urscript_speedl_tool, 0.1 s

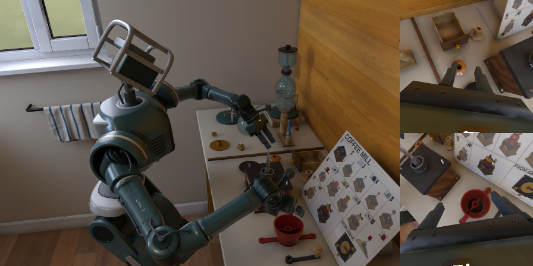R 218 792 881, 38 76 53, 81 1 -58, 110. L 248 820 1310, 54 77 -33, -52 -1 -86, 40. Base. Camera 933, -3 50 87, 100 6 0

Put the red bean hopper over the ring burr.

speedl(in_tool([-0.026, 0.040, 0.084, 0.07, 0.01, -0.12]), a=5) # right
rq_move(0) # right
speedl(in_tool([0.000, 0.000, 0.000, 0.00, 0.00, 0.00]), a=5) # left
rq_move(162) # left
set_base([0.000, 0.000, 0.00])
